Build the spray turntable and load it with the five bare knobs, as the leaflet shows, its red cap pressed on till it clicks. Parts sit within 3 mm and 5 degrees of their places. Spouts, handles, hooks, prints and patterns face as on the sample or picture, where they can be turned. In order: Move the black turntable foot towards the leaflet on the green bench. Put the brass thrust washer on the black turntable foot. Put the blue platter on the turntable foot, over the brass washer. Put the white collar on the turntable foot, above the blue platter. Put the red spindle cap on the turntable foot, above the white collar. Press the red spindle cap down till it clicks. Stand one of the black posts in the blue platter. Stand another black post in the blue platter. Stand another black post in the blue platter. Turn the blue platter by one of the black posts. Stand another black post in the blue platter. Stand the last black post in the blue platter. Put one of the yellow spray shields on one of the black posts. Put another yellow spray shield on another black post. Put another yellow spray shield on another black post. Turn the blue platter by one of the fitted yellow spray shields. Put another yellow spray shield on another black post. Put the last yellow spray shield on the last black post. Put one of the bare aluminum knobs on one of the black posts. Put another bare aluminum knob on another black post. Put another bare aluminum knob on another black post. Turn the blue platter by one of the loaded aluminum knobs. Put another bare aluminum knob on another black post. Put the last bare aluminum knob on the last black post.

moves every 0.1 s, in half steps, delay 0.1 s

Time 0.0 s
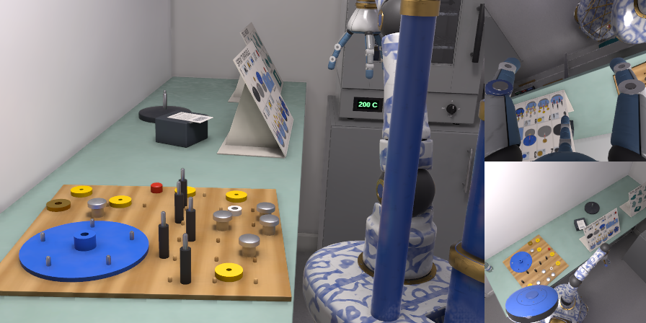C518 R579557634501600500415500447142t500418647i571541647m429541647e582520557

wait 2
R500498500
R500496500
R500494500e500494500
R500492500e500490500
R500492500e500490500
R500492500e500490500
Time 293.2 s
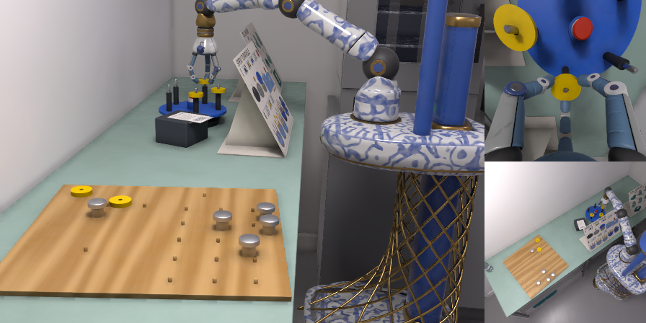C518 R470596777500600500420500560042t500473646i526515646m474516646e542524740

hold
R500502500
hold
R500502500
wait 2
R510500494
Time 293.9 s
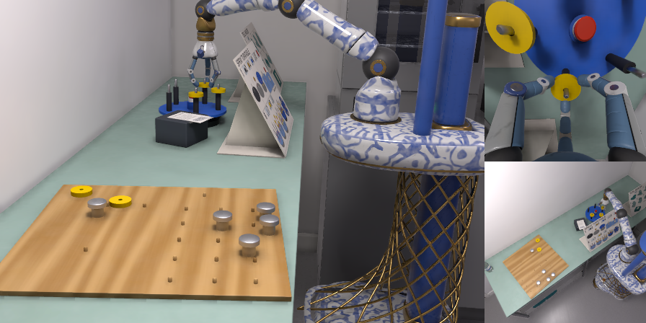C518 R470597776500600500420500560042t500473646i526515646m474516646e542524740

R519500488
R527500481
R530500476
R531500470
R530502466
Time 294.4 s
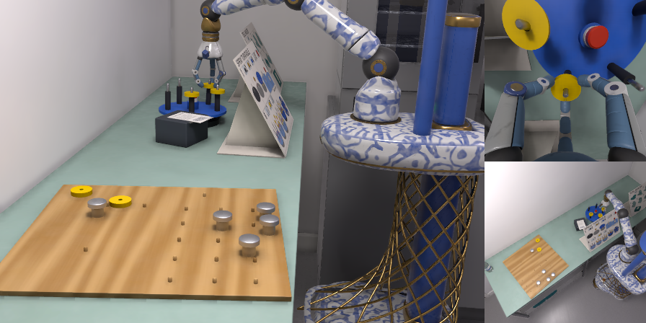C518 R476597772500600500420499560042t500473646i526515646m474516646e548514735

R525502460
R522500458
R516500454
R510502453
R504502452
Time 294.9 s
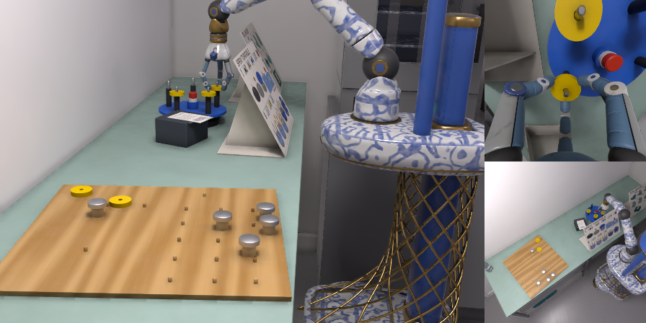C518 R482597761500600501420499560042t500473646i526515646m473515646e553507728

R498500452
R492500453
R487502454
R481502455
R476502458
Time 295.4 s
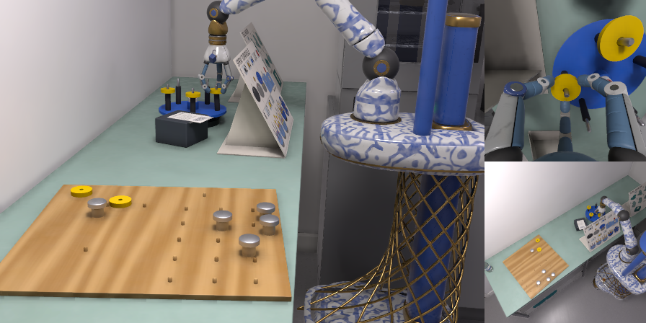C518 R482597749500600501420499560042t500473646i526515646m473515646e554505724

R472502461
R467502464
R462502469
R458502475
R461500481
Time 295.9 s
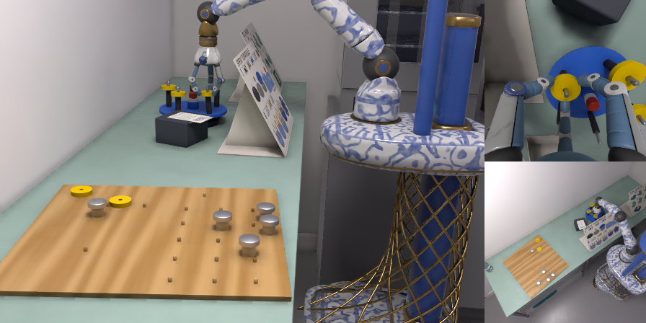C518 R474597739500600501420500560042t500473646i526515646m473515646e549509720

R468502487
R473502492
R477502495
R486502497
hold
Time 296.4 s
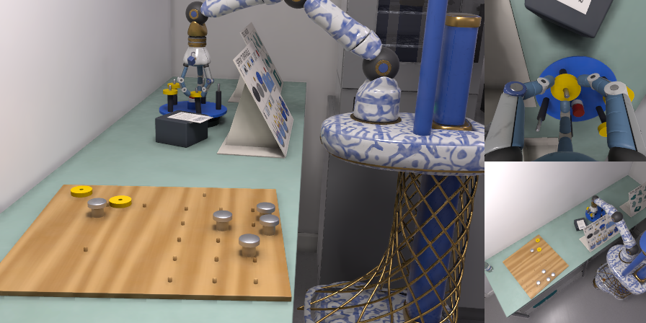C518 R466597735500600500420500560042t500473646i526515646m473515646e543515719

R498500502
hold
R498502502m511495496
hold
hold
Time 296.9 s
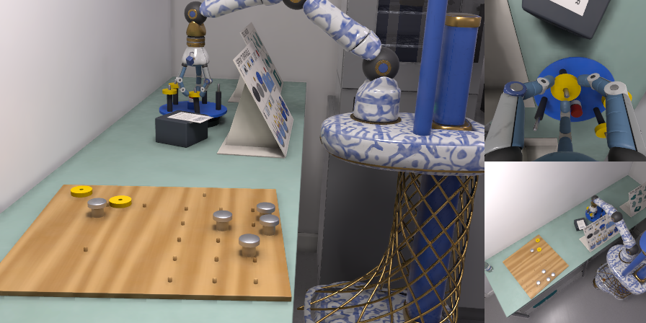C518 R465597735500600500420500560042t500473646i526515646m474515646e543516719

R504502501
R510504502
hold
hold
R500502502
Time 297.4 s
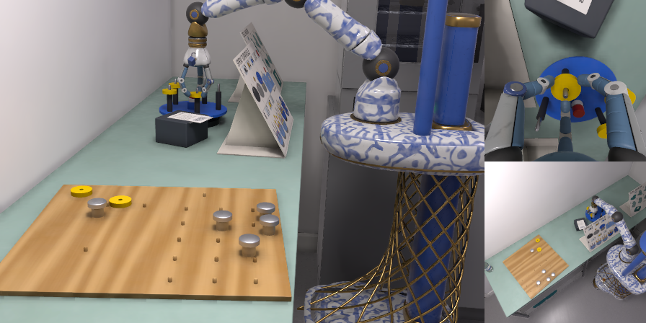C518 R467597735500600500420500560042t500473646i526515646m474516646e544515719

Ri491496497m509494497
Rt500505499i493497498m507496498
Rt500502500i498499500m502499500
Rt500499500i501500500m500501500
Rt500499500i501501500m499501500
Rt500498500i501501500m498501500
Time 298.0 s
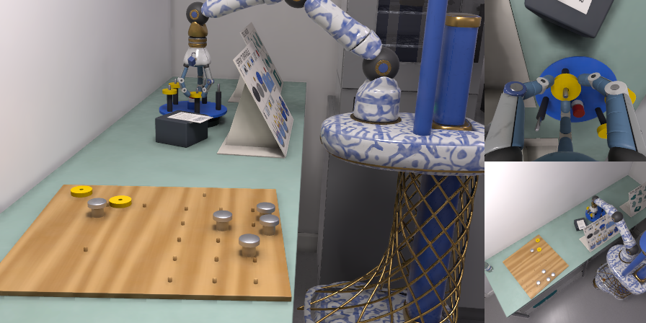C518 R467597735500600500420500560044t500472647i528515646m473516646e544515719

Rt500497500i502501500m498501500
R500500500t500493500i505503500m495502500
Ri504502500
Rt500495500i502501500m498501500
hold
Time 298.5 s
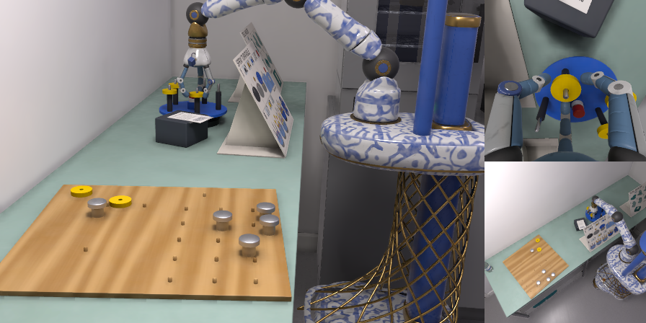C518 R467598735500600500420500560056t500465647i532518646m469518646e544515719

R500496500
R500486500
R500472500
R501454496498502500500
R497444487498504500500
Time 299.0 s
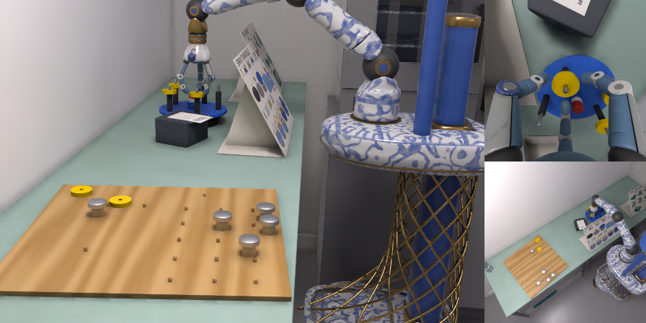C518 R466593735500600500420500560056t500464647i532518646m469519646e545514719

R487454456500510500500
R476472423500516498500
R471496406500518498500
R470516403500516500500
R471530406500516500500
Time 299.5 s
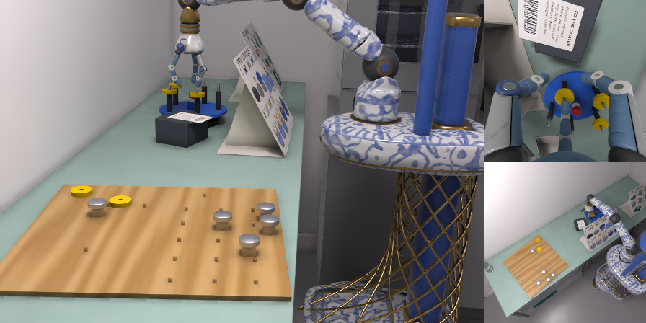C518 R461586715500600500429500570056t500464647i532518646m469519646e541518711

R471536408498518500500
R471538410498518502500
R474538414500516502500
R480530430500512500500
R486520452500508500500
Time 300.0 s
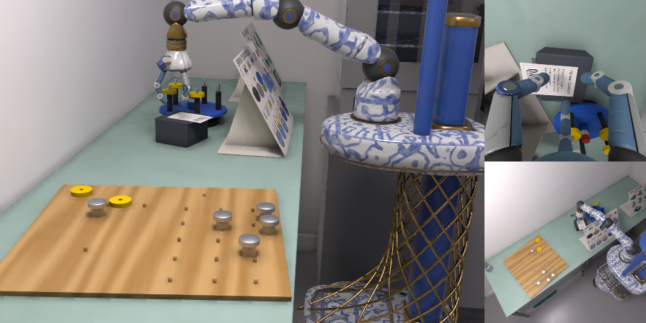C518 R454595693500600500440500580056t500464647i532518646m469519646e535529702

R493510476498504502500
hold
hold
R500500502500500500500
hold
